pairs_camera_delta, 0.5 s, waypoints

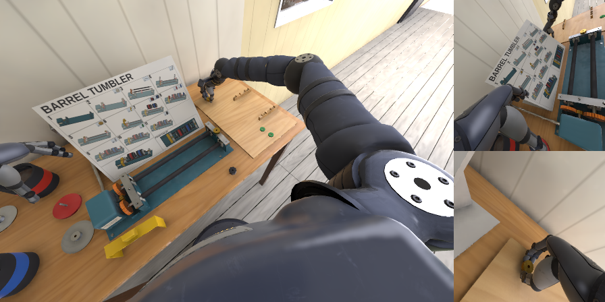R -96 -273 786, 0 52 85, -69 -62 38, 20, tips 15 27 124, 24 61 126, 6 63 126, -10 40 63, -21 39 57. L -435 58 372, 0 53 85, -8 85 -52, 96, tips 15 12 123, 21 -106 124, 4 -106 125, -13 -107 122, -28 -104 102. Base. Camera 1389, 0 -52 -85

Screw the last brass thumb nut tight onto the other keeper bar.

R: position x=+0 y=-5 z=-7 rotation rx=-0.1 ry=+0.1 rz=-0.1 grip=-15 thumb thumb_x=+2 thumb_y=+18 thumb_z=-5 index index_x=-2 index_y=-8 index_z=-3 middle middle_x=-1 middle_y=-10 middle_z=-4 ring ring_x=+0 ring_y=+1 ring_z=-6 little little_x=+0 little_y=+1 little_z=-5 | L: position x=+0 y=+0 z=+0 | base forward=+0 left=+0 turn_left=+0.0
